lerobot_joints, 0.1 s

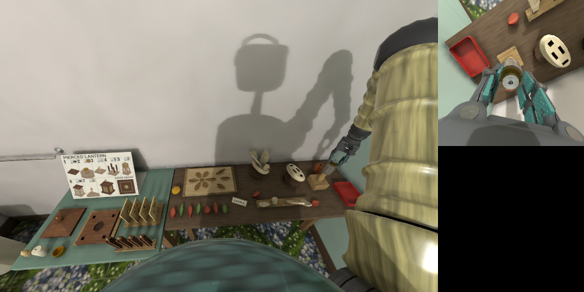R joints 124 25 -36 86 28 -39 -16, 636 -750 264, 0 0 -100, 72 69 0, 40. Torso joints 845. Camera 132 -12 919, 72 -7 -69, -9 -100 0
{"j1.pos": 124.3, "j2.pos": 25.4, "j3.pos": -36.2, "j4.pos": 86.2, "j5.pos": 27.8, "j6.pos": -39.3, "j7.pos": -16.1, "grip.pos": 36, "t1.pos": 845.3}

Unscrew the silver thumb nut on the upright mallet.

{"j1.pos": 120.8, "j2.pos": 22.1, "j3.pos": -40.3, "j4.pos": 85.7, "j5.pos": 38.2, "j6.pos": -42.2, "j7.pos": 4.0, "grip.pos": 36, "t1.pos": 844.9}
